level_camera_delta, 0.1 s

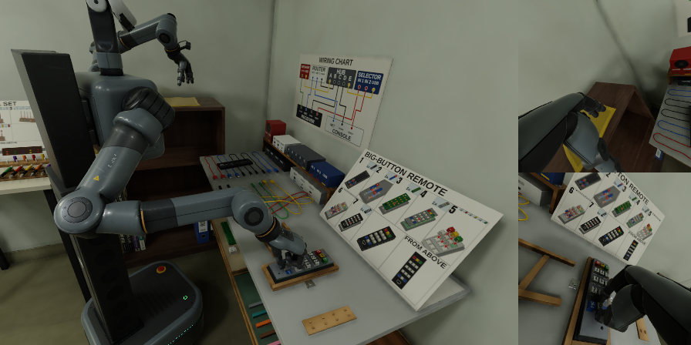R 108 511 485, 4 100 1, 100 -4 7, 2, tips 17 33 124, 25 59 126, 6 44 72, -13 40 65. L -343 145 1224, 0 100 0, -15 0 -99, 96, tips 17 13 122, 29 -106 123, 6 -107 125, -18 -107 121. Camera 555, 3 44 90, 100 -6 0

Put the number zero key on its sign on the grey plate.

R500501500500500500502t500497500i500501500m500500501r500500500 L501500500
